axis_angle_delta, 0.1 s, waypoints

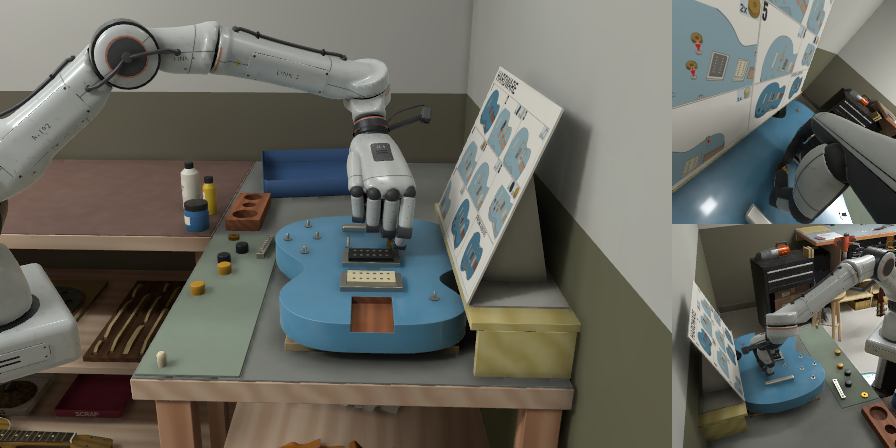R 681 -300 66, 0 0 -100, -40 -92 0, 5, tips 26 48 155, 25 85 157, 9 64 89, -14 61 80, -31 59 72. Base. Camera -5 -1145 512, 52 78 -35, 83 -56 0

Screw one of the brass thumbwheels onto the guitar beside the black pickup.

position: 0.0 0.0 -0.1; rotation: 0.01 0.07 -1.00 8.2; gripper: 0.0; thumb: 0.2 1.9 -0.9; index: 0.3 -1.6 -0.9; middle: 0.0 0.0 0.0; ring: 0.0 0.0 0.0; little: 0.1 0.0 0.0
base: 0.0 0.0 0.0
